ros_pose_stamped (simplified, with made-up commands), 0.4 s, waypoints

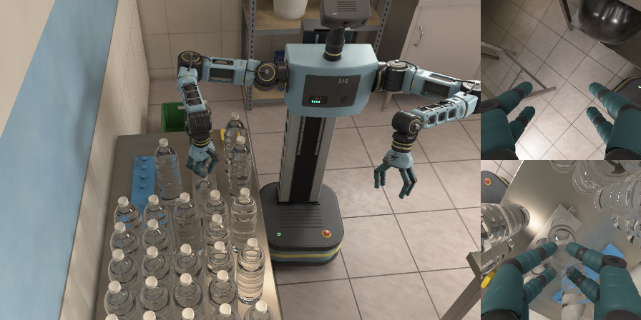R 364 -461 254, 0 0 -100, 71 -71 0, 9, tips 19 -12 130, 19 14 130, -19 14 130, -19 -13 130. L 485 159 294, 41 -7 -91, -70 -66 -27, 71, tips 19 43 131, 19 -44 131, -19 -44 131, -19 44 131. Base. Camera 1386 -366 1371, -69 2 -72, 2 100 1
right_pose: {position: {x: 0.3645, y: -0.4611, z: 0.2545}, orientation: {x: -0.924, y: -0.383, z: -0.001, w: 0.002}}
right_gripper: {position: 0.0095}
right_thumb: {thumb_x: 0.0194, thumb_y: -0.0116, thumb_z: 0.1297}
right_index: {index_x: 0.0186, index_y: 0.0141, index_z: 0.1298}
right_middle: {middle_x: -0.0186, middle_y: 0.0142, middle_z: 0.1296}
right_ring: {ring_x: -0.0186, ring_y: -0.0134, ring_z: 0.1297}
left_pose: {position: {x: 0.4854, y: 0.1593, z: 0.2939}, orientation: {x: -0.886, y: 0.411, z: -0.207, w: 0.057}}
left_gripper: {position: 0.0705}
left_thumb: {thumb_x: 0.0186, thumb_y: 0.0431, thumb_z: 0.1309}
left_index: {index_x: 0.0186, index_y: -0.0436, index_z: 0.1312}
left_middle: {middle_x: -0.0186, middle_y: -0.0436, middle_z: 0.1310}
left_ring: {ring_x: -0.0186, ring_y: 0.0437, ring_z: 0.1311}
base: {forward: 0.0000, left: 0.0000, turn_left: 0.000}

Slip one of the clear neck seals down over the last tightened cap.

right_pose: {position: {x: 0.3643, y: -0.4613, z: 0.2517}, orientation: {x: -0.924, y: -0.383, z: -0.001, w: 0.002}}
right_gripper: {position: 0.0000}
right_thumb: {thumb_x: 0.0180, thumb_y: -0.0021, thumb_z: 0.1259}
right_index: {index_x: 0.0196, index_y: 0.0002, index_z: 0.1239}
right_middle: {middle_x: -0.0176, middle_y: -0.0006, middle_z: 0.1236}
right_ring: {ring_x: -0.0176, ring_y: -0.0014, ring_z: 0.1247}
left_pose: {position: {x: 0.4855, y: 0.1595, z: 0.2938}, orientation: {x: -0.886, y: 0.411, z: -0.207, w: 0.057}}
left_gripper: {position: 0.0701}
left_thumb: {thumb_x: 0.0186, thumb_y: 0.0429, thumb_z: 0.1309}
left_index: {index_x: 0.0186, index_y: -0.0433, index_z: 0.1312}
left_middle: {middle_x: -0.0186, middle_y: -0.0432, middle_z: 0.1310}
left_ring: {ring_x: -0.0186, ring_y: 0.0435, ring_z: 0.1310}
